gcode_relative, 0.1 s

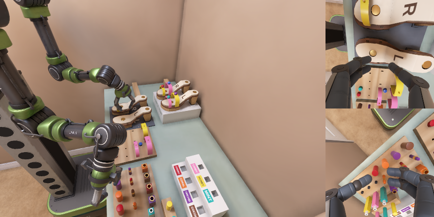R 302 -473 948, 0 0 -100, 58 81 0, 28, tips 0 -24 129, 12 22 130, -12 22 131. L 410 -9 939, 1 0 -100, 100 0 1, 37, tips 0 28 145, 12 -26 146, -12 -27 147. Base. Camera 389 -747 1539, 25 72 -64, 96 -29 5

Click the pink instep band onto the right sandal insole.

T2 G91 G1 X8.1 Y-23.0 Z0.2 A0.0 B0.0 C0.0 S37.7
